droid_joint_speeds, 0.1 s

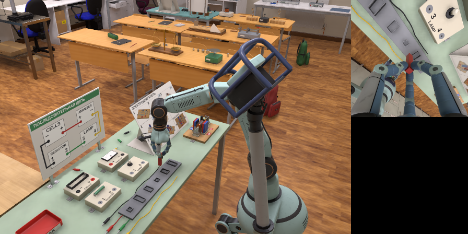R joints -26 5 94 -7 70 96, 410 182 159, 1 -1 -100, 37 -93 2, 10, tips 0 -13 145, 10 6 145, -13 8 145. Torso joints 120. Base. Camera -204 1185 1054, 40 -76 -51, -88 -47 1

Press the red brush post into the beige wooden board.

[0.34, -0.29, 0.17, 0.00, 0.09, -1.39, 1.00, 0.000, 0.000, 0.000, 0.000, 0.000, 0.000, 0.000, 0.000, 0.000, 0.000, 0.000, 0.000, 0.00]
